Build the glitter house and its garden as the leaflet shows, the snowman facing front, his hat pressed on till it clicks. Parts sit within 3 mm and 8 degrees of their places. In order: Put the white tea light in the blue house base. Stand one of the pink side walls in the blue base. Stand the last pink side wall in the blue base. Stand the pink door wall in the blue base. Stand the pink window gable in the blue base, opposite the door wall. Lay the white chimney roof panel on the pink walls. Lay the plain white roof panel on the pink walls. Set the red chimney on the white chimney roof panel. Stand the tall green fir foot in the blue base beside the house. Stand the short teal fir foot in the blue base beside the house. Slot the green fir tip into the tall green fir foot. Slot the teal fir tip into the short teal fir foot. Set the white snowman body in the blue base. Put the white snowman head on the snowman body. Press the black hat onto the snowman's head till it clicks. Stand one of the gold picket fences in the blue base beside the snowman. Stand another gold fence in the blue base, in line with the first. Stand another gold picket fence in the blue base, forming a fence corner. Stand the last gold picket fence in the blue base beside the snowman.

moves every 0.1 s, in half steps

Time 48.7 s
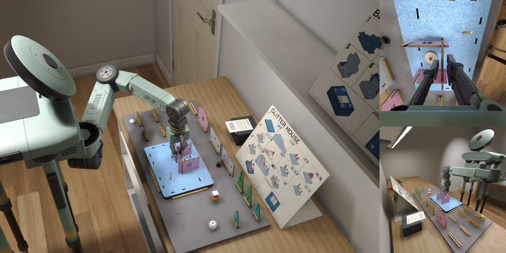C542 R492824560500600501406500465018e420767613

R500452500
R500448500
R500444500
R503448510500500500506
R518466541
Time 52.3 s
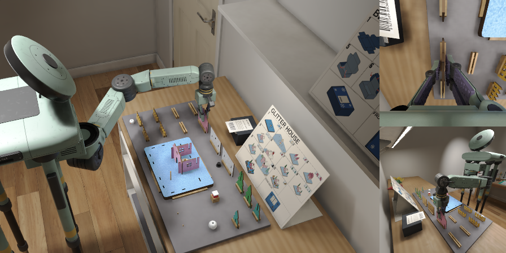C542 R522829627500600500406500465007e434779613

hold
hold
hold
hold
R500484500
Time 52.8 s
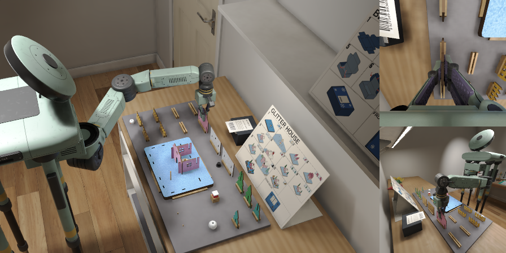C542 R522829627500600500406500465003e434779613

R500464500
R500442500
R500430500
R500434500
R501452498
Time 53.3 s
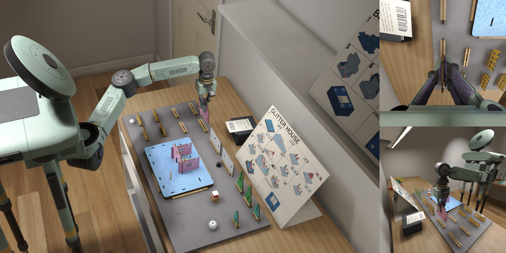C542 R522813627500600500406500465003e435772611

R500476500
R500492500
hold
hold
R499480497
R497460490
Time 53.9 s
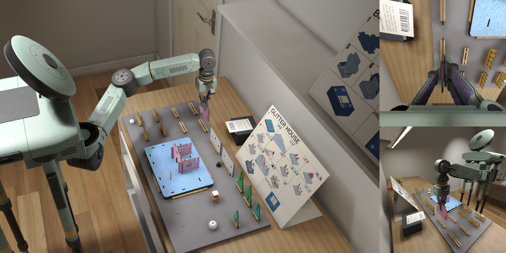C542 R522811627500600500406500465003e436769610

R491446462
R486448430
R481460409
R479474398
R476480394
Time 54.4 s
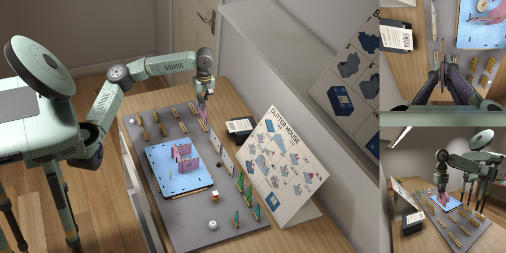C542 R518798609500600501406501465003e431762609

R476480394
R475480392498498499500
R478484391
R477492393
R479506398
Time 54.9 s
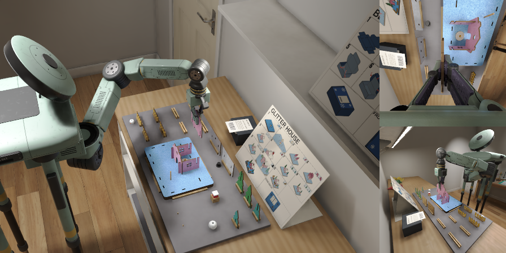C542 R512794580501600501407501464003e429757608

R484538414
R489566440
R493568469
R496552488
R499526497
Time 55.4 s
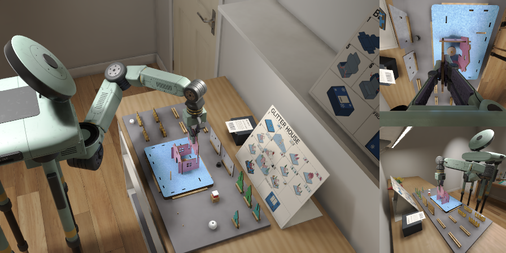C542 R509807566500600501407501464003e430761609

hold
hold
hold
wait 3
R500504500
R500510500
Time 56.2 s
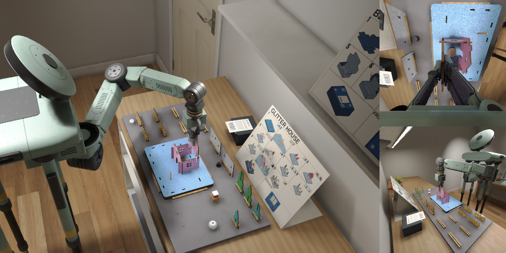C542 R509809566501600500407501464003e430762609

R500514500
R500520500
R500532500
R500546500
R500550500
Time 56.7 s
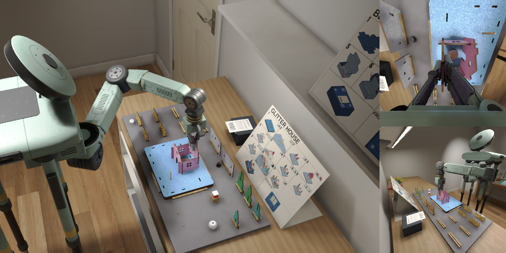C542 R509818566500600500407500464003e430765610

R500546500
R500528500
R500514500
hold
R500502500
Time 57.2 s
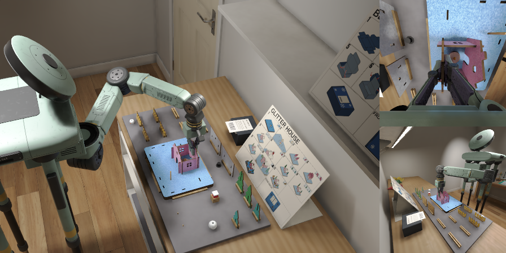C542 R509823566501600500407501464003e431768611

R500500500
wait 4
R500502500
R500504500
R500504500
R500504500
R498502499
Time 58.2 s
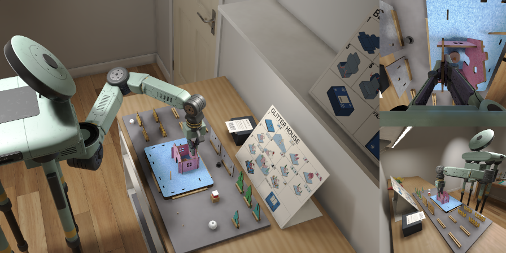C542 R509824566501600500407501464003e431769612

R496502499
R494502498
hold
R500504500
R504506501
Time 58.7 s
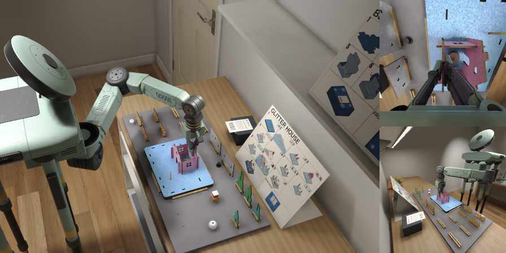C542 R508824566501600501407501464003e430769612

R504510501
R502512501
R502508501
hold
hold
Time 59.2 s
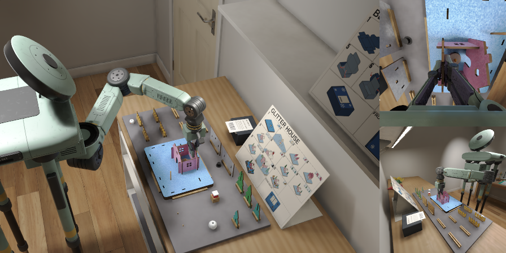C542 R509826566500600500407500464003e431770612

hold
R500502500500500500512
hold
R500500500
hold
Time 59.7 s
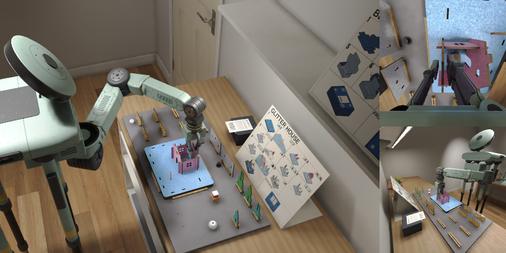C542 R509826566500600500407500464018e431770612

hold
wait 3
R500482500
R500464500
R500450500
R500446500
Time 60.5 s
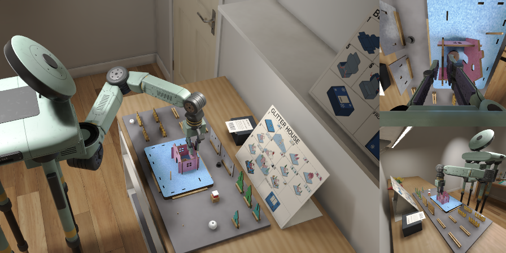C542 R509821566500600500407501464018e430767611

R500446500
R503448503502504501540
R509468510504516501540
R517492517506528502540
R522508521507534503540
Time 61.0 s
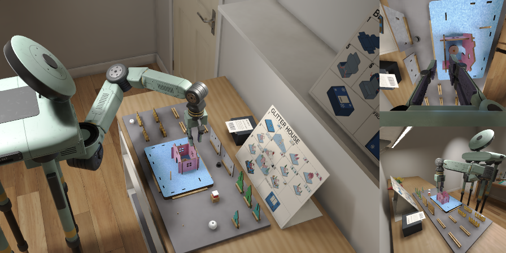C542 R510810568500600502404501472027e432763609

R523510524510538502540
R522510526511538500540
R523510524511538500540
R524510522509536499540
R523510524509536499540
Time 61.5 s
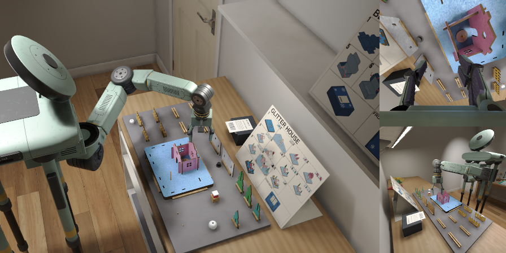C542 R517812575501599511400500509076e436765608

R522510526510538497540
R523510524510538497535
R524508522510538497500
R524508522508538497500
R523510524508536495500
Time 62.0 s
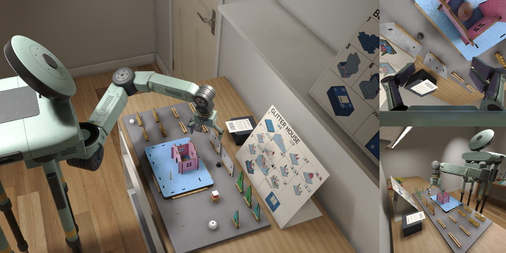C542 R523815581508598517408500540115e437768609

R524510526508538495500
R523510524508538495500
R523508524507536494500
R524508522507536494500
R523510524507536492500
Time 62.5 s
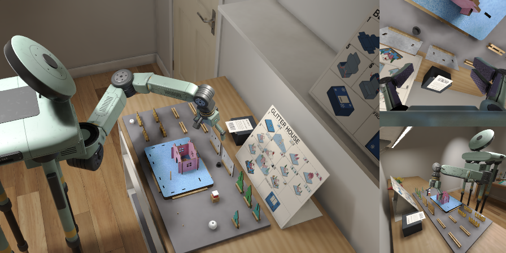C542 R530817588520596519431500572119e435771611

R524510522505538491500
R524508522505538491500
R524508522505534491500
R520510521505532493500
R514518514502524494500
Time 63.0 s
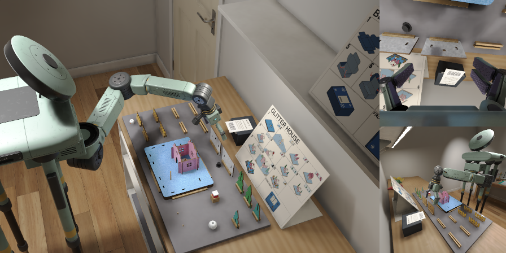C542 R536820594532593515459500591119e431777613

R508524507501514496500
R503516503
hold
R500500500
hold
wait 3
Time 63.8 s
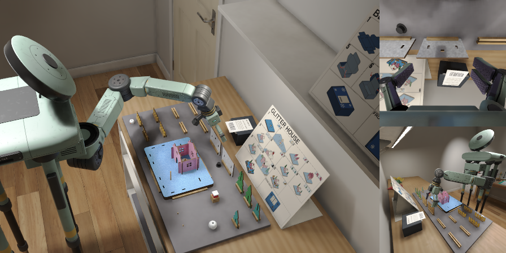C542 R537823595535593513464500593119e430779614

R501516498
R503534499
R502546501
R500546500
R498538499
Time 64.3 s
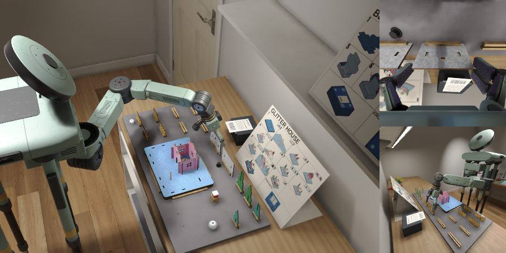C542 R537831595535593513464500593119e431783615

R498528499500500500480
R499516502
hold
R500502500
hold
